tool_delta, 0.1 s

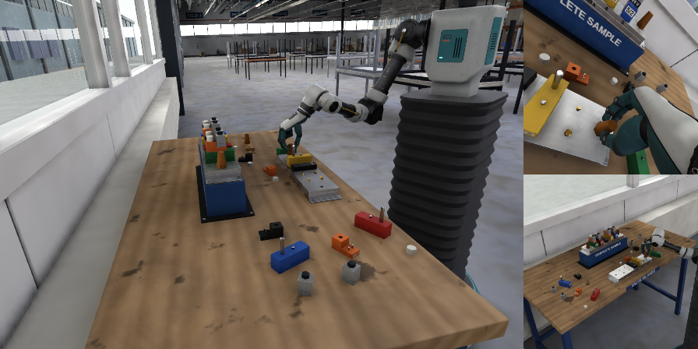R 100 383 1229, 1 100 -1, -100 1 -8, 14, tips 15 32 124, 24 61 125, 7 61 125, -10 41 57, -22 41 51. Base. Camera 1327, -1 37 93, 100 4 0

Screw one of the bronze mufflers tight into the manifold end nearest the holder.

R500500499500499555486t503521493i498490496m499487494r500500500l500500500 B500500500
